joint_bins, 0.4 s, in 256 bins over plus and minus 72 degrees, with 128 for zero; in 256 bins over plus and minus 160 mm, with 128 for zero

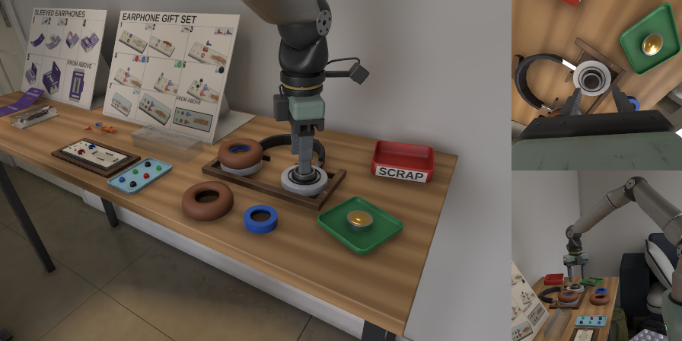R joints 61 55 36 83 -37 54 -142, 511 -379 70, 0 0 -100, -79 -61 0, 58. Torso joints 500. Camera 29 -608 374, 70 48 -53, 53 -84 -6

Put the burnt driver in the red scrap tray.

125 131 127 123 128 129 129 134 128
